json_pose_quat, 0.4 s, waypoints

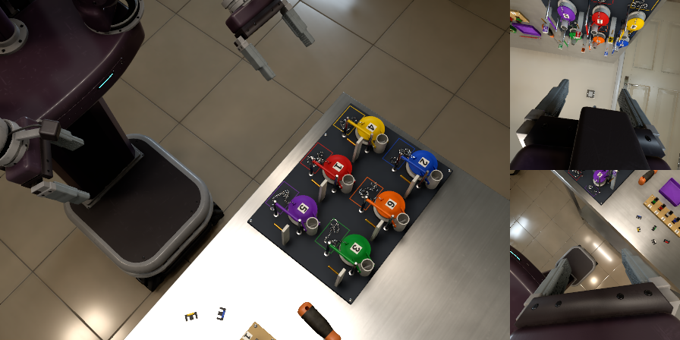R 310 -105 301, 27 34 -90, 82 -57 3, 94. L 430 310 280, 87 -6 -50, 7 100 0, 94. Base. Camera 817 -143 1121, -31 26 -92, 75 66 -6
{"right": {"position": [0.310, -0.105, 0.301], "rotation": [0.090, -0.863, -0.453, -0.205], "gripper": 0.094}, "left": {"position": [0.430, 0.310, 0.280], "rotation": [0.502, 0.029, 0.864, -0.016], "gripper": 0.094}, "base": [0.000, 0.000, 0.000]}

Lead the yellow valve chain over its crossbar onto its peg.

{"right": {"position": [0.312, -0.104, 0.301], "rotation": [0.090, -0.863, -0.453, -0.204]}, "left": {"position": [0.433, 0.312, 0.278], "rotation": [0.501, 0.029, 0.865, -0.016]}, "base": [0.108, 0.041, 0.007]}
